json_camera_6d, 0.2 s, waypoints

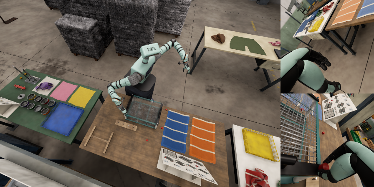R -164 212 1216, -2 53 85, 61 68 -41, 6, tips 13 27 104, 13 52 106, 6 37 53. L 575 -271 1453, -3 53 85, -69 -63 37, 40, tips 13 -13 105, 18 -66 105, 4 -65 105. Base. Camera 2125, 2 -53 -85
{"right": {"position": [-0.164, 0.212, 1.216], "rotation": [0.795, -0.504, 0.337, 0.606, 0.680, -0.412], "gripper": 0.006, "thumb": [0.013, 0.027, 0.104], "index": [0.013, 0.052, 0.106], "middle": [0.006, 0.037, 0.053]}, "left": {"position": [0.575, -0.271, 1.453], "rotation": [-0.727, 0.571, -0.381, -0.686, -0.626, 0.371], "gripper": 0.040, "thumb": [0.013, -0.013, 0.105], "index": [0.018, -0.066, 0.105], "middle": [0.004, -0.065, 0.105]}, "base": [0.000, 0.000, 0.000]}

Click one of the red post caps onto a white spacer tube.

{"right": {"position": [-0.164, 0.212, 1.216], "rotation": [0.795, -0.504, 0.337, 0.606, 0.681, -0.412], "gripper": 0.007, "thumb": [0.013, 0.025, 0.104], "index": [0.013, 0.053, 0.106], "middle": [0.006, 0.037, 0.053]}, "left": {"position": [0.575, -0.271, 1.453], "rotation": [-0.727, 0.571, -0.381, -0.686, -0.625, 0.372], "gripper": 0.040, "thumb": [0.013, -0.012, 0.105], "index": [0.018, -0.066, 0.105], "middle": [0.004, -0.065, 0.105]}, "base": [0.000, 0.000, 0.000]}
